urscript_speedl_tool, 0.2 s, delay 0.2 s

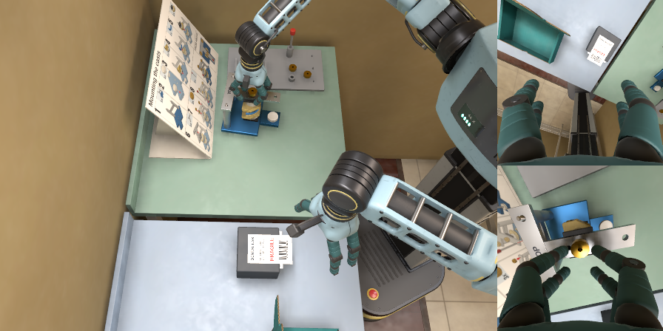R 26 994 765, 0 100 0, 94 0 -33, 31, tips 18 -24 131, 19 24 131, -19 24 131, -19 -23 131. L 158 754 259, 0 100 0, -43 0 90, 112, tips 19 66 131, 19 -66 131, -19 -66 131, -19 66 131. Camera 1139, 2 88 47, 100 -2 0

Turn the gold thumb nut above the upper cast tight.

speedl(in_tool([0.009, 0.039, 0.001, 0.00, 0.00, -2.08]), a=5) # right
rq_move(184) # right
set_thumb([0.000, 0.000, 0.000]) # right
set_index([0.000, 0.000, 0.000]) # right
set_middle([0.000, 0.000, 0.000]) # right
set_ring([0.000, 0.000, 0.000]) # right
speedl(in_tool([0.000, 0.000, 0.000, 0.00, 0.00, 0.00]), a=5) # left
rq_move(0) # left
set_thumb([0.000, 0.000, 0.000]) # left
set_index([0.000, 0.000, 0.000]) # left
set_middle([0.000, 0.000, 0.000]) # left
set_ring([0.000, 0.000, 0.000]) # left
